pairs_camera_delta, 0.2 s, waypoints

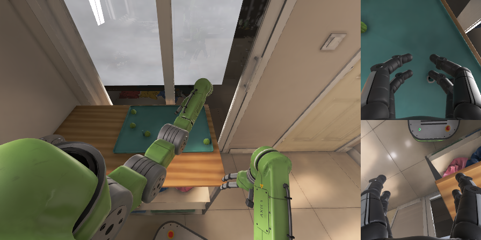R 252 296 554, 0 70 72, -91 -30 30, 126, tips 18 -74 147, 18 74 147, -18 74 147, -18 -74 147. L 1 -48 848, -45 44 78, 48 -62 62, 31, tips 18 24 147, 18 -24 146, -18 -24 147, -18 24 147. Base. Head 25 46. Camera 664, 0 -70 -72

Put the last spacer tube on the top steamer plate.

R: position x=+0 y=+0 z=+0 rotation rx=+0.0 ry=-0.1 rz=+0.1 | L: position x=+25 y=-6 z=+12 rotation rx=+0.6 ry=+0.6 rz=-0.1 grip=-1 thumb thumb_x=+0 thumb_y=+0 thumb_z=+0 index index_x=+0 index_y=+0 index_z=+1 middle middle_x=+0 middle_y=+0 middle_z=+0 ring ring_x=+0 ring_y=+0 ring_z=+0 | base forward=+0 left=+0 turn_left=+0.0 | head pan=-0.1 tilt=+0.0
